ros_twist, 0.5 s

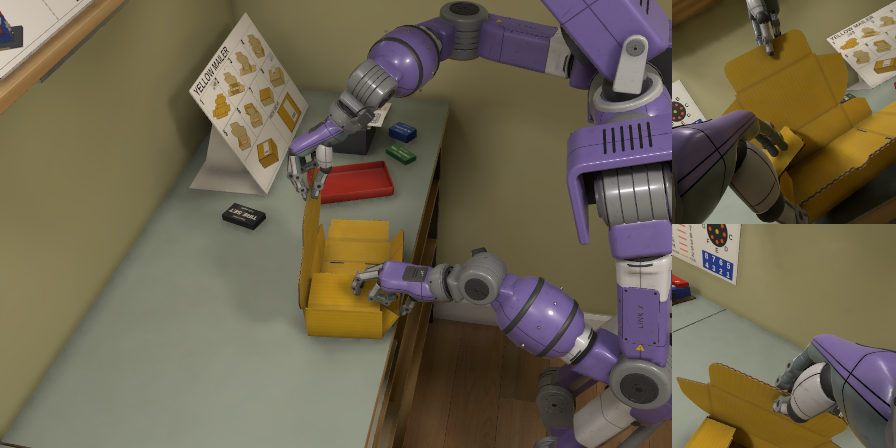R 579 55 1070, -1 27 -96, 99 12 2, 0, tips 15 40 124, 24 53 125, 5 53 125, -10 44 56. L 436 127 898, 46 -15 -88, -88 2 -47, 76, tips 15 -1 124, 24 -91 125, 6 -92 125, -10 -40 66. Base. Camera 230 1201 1921, 20 -76 -61, -97 -23 -4

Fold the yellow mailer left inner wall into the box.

right_twist: {linear: {x: 0.000, y: 0.000, z: 0.001}, angular: {x: 0.00, y: 0.00, z: 0.00}}
right_gripper: {position: 0.000}
right_thumb: {thumb_x: 0.000, thumb_y: 0.000, thumb_z: 0.000}
right_index: {index_x: 0.000, index_y: 0.000, index_z: 0.000}
right_middle: {middle_x: 0.000, middle_y: 0.000, middle_z: 0.000}
right_ring: {ring_x: 0.000, ring_y: 0.000, ring_z: 0.000}
left_twist: {linear: {x: 0.053, y: -0.002, z: -0.007}, angular: {x: 0.17, y: 0.54, z: -0.04}}
left_gripper: {position: 0.074}
left_thumb: {thumb_x: 0.000, thumb_y: 0.000, thumb_z: 0.000}
left_index: {index_x: 0.000, index_y: 0.000, index_z: 0.000}
left_middle: {middle_x: 0.000, middle_y: 0.000, middle_z: 0.000}
left_ring: {ring_x: 0.000, ring_y: 0.000, ring_z: 0.000}
cmd_vel: {linear: {x: 0.000, y: 0.000}, angular: {z: 0.000}}
